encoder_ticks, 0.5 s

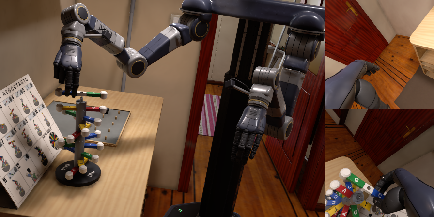R joints 32 66 -10 56 39 -94 -50, 632 -380 1054, 5 -7 -100, 81 58 0, 10, tips 15 34 124, 24 59 125, 5 60 125, -10 43 56, -22 41 51. L joints -9 18 -5 114 -7 -96 12, 472 125 951, 0 0 -100, -100 0 0, 96, tips 15 12 123, 21 -106 124, 4 -106 125, -13 -107 122, -28 -104 102. Torso joints 615. Base. Camera 1460 254 1417, -87 -35 -35, -41 90 12
2412,2794,1931,2683,2494,974,1475,10,15,34,124,24,59,125,5,60,125,-10,43,56,-22,41,51,1941,2255,1987,3342,1964,958,2183,96,15,12,123,21,-106,124,4,-106,125,-13,-107,122,-28,-104,102,615,0,0,2048

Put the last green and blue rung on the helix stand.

2433,2775,1948,2698,2514,958,1463,0,19,60,114,22,46,120,6,50,120,-10,43,56,-21,41,52,1942,2255,1987,3342,1965,959,2183,96,15,12,123,21,-106,124,4,-106,125,-13,-107,122,-28,-104,102,615,0,0,2048
